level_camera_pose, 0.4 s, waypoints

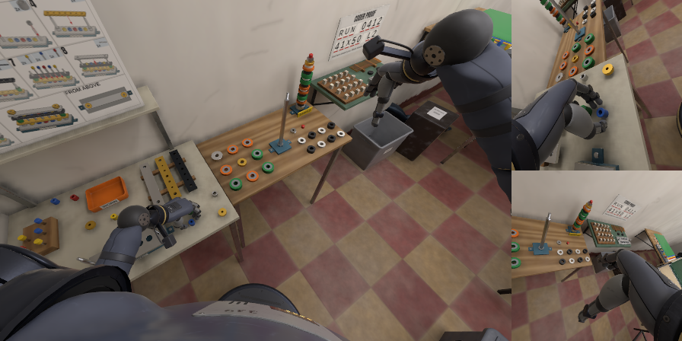R 294 332 432, 0 100 0, 18 0 98, 96, tips 15 -12 123, 21 106 124, 4 106 125, -13 107 122, -28 104 102. L -230 694 271, 0 100 0, -62 0 -79, 30, tips 15 -24 124, 24 -70 125, 7 -69 126, -10 -40 66, -21 -39 59. Base. Camera 1520, 0 82 58, 100 0 0
R573583358500600500518500598096t500500500i500500500m500500500r500500500l500500500 L443673318500600500438500421030t500500500i500500500m500500500r500500500l500500500 B500500500

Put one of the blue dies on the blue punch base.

R574583358 L443675318500600500438500421021t501493499i500504500m500504499l499500499
